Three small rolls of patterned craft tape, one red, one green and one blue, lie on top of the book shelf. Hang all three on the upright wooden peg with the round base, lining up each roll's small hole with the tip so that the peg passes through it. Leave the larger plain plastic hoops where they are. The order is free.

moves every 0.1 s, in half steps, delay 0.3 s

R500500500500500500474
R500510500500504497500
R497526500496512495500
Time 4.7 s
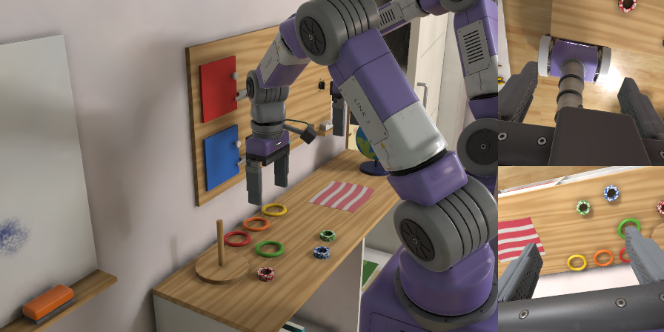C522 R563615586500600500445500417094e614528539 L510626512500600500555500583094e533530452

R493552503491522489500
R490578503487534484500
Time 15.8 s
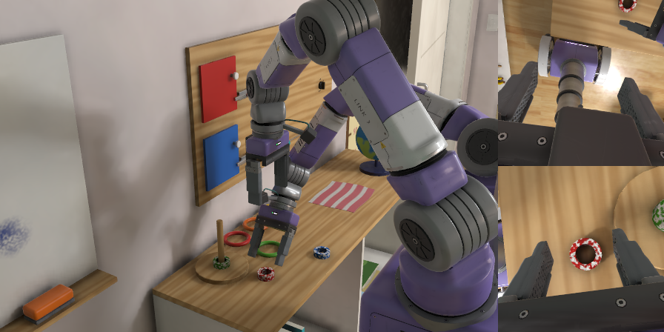C522 R507685543467581451417500555068e570578558 L510626512500600500555500583094e533530452

R499540502
R500532500
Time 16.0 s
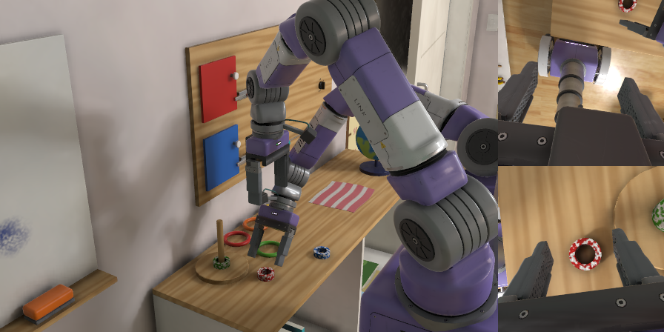C522 R507686543467581451417500555068e569579558 L510626512500600500555500583094e533530452

R500520500500500500467
R500510500
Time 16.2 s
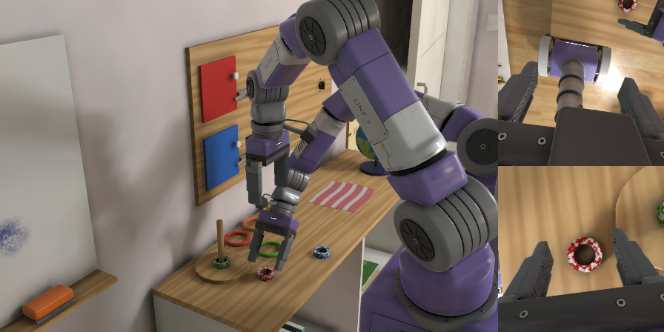C522 R507690543467581451417500555068e569582559 L510626512500600500555500583094e533530452

hold
hold
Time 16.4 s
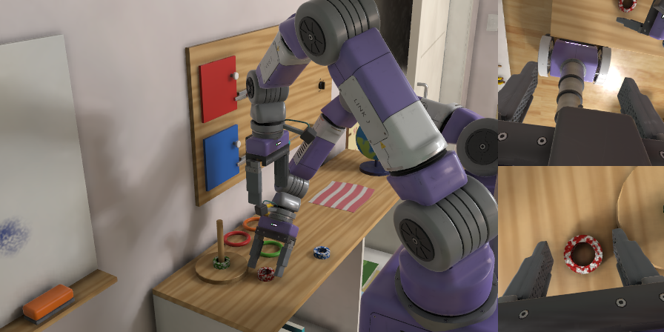C522 R507694543467581451417500555068e568586559 L510626513500600500555500583094e533530452

hold
hold
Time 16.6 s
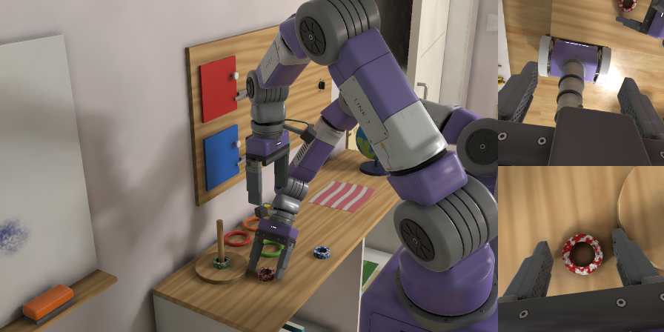C522 R507695543467581451417500555063e568587559 L510626513500600500555500583094e533530452

hold
hold
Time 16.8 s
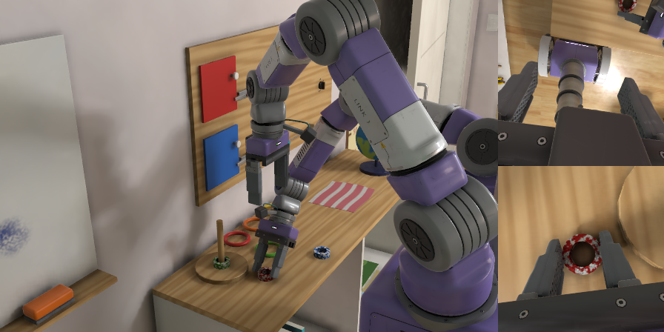C522 R507695543467581451417500555040e568587559 L510626513500600500555500583094e533530452

hold
R500484500
R497464500
R494434501500506500500
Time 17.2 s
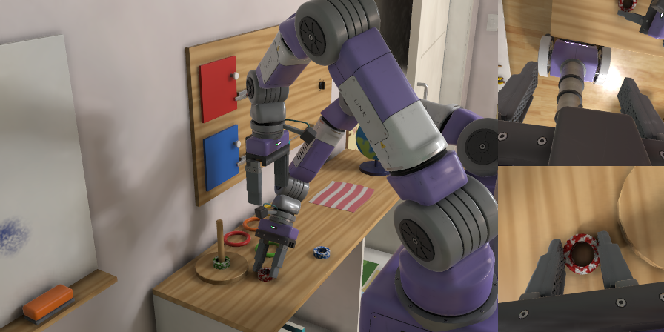C522 R507695543467581451417500555038e568587559 L510626513500600500555500583094e533530452

R493410503500514500500
R487398505500518500500e525414488
